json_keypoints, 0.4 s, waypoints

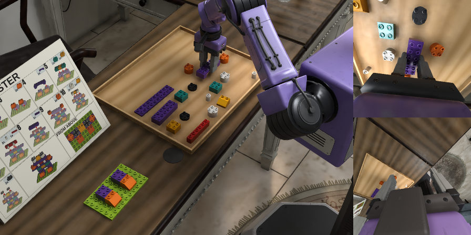R 595 -303 301, 0 0 -100, -52 -85 0, 94. L 533 27 41, 0 0 -100, 99 16 0, 30. Camera -311 977 1069, 51 -49 -71, -69 -73 0
{"right": {"points": [595.0, -303.2, 420.9, 624.5, -254.8, 300.8, 564.9, -352.0, 301.1]}, "left": {"points": [532.6, 27.2, 161.4, 557.6, 31.3, 41.4, 507.9, 23.3, 41.3]}}

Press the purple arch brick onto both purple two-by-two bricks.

{"right": {"points": [594.5, -302.8, 421.4, 624.0, -254.4, 301.3, 564.3, -351.5, 301.6]}, "left": {"points": [488.3, 180.7, 190.5, 498.7, 183.0, 70.5, 477.6, 179.4, 70.5]}}
